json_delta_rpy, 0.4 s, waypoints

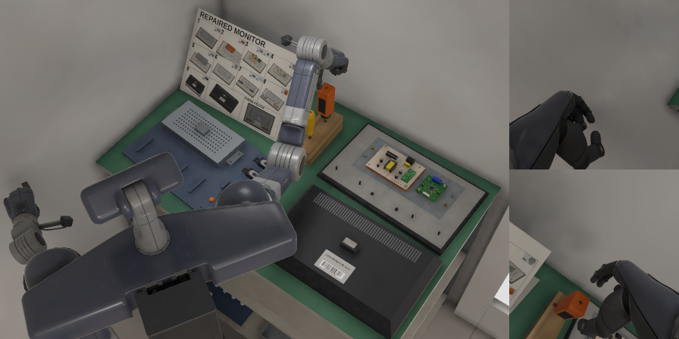R 532 -641 274, 0 0 -100, 52 -85 0, 65, tips 15 7 124, 23 86 126, 6 87 125, -10 40 66, -22 39 60. L 499 269 210, 57 0 -82, -82 0 -57, 6, tips 17 -32 107, 18 -62 108, 6 -43 74, -10 -40 66, -21 -39 59. Base. Camera -641 1 1643, 56 -19 -81, -38 -93 -5

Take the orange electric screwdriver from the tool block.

{"right": {"position": {"x": -0.1, "y": -1.7, "z": -12.0}, "thumb": {"thumb_x": -0.8, "thumb_y": 0.5, "thumb_z": 0.1}, "index": {"index_x": 0.0, "index_y": -0.2, "index_z": 0.0}, "middle": {"middle_x": 0.0, "middle_y": 0.2, "middle_z": 0.0}, "ring": {"ring_x": 0.0, "ring_y": 0.0, "ring_z": 0.1}, "little": {"little_x": 0.2, "little_y": 0.0, "little_z": 0.1}}, "left": {"position": {"x": 0.6, "y": 0.0, "z": -0.4}, "rotation": {"roll": 0.0, "pitch": 0.1, "yaw": 0.0}}, "base": {"forward": -0.1, "left": -0.1, "turn_left": 0.0}}
